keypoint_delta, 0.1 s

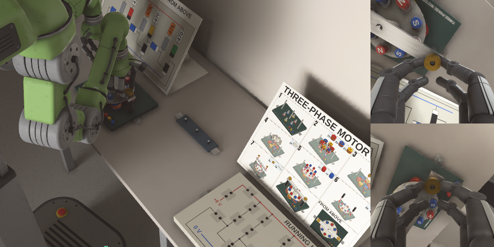R -196 1108 1112, 0 100 0, -35 0 -94, 23, tips 19 -19 147, 18 21 146, -18 15 145, -18 -14 145. L -292 1109 1277, 0 100 0, -93 0 36, 23, tips 19 19 147, 18 -20 147, -18 -14 144, -18 15 145. Base. Camera 2005, 0 75 66, 100 0 0

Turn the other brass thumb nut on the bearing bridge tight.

R506500507505499477493499522t500511497i500484495m500491497r500509497 L508500494522499508476499496t500488496i500514495m500508497r500492497 B500500500
